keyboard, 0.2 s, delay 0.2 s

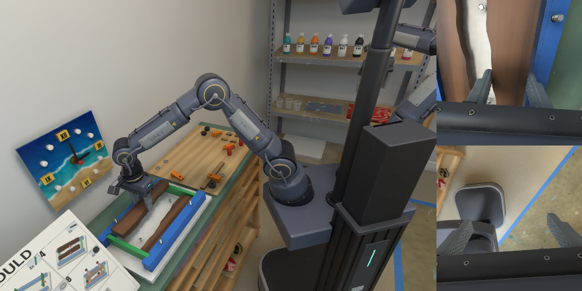R 628 455 1048, 0 100 0, 98 0 20, 110. L -308 641 616, 0 100 0, -89 0 46, 48. Base. Camera 1591, -4 56 83, 100 7 0

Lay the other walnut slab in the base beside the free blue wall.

L> f5 x10
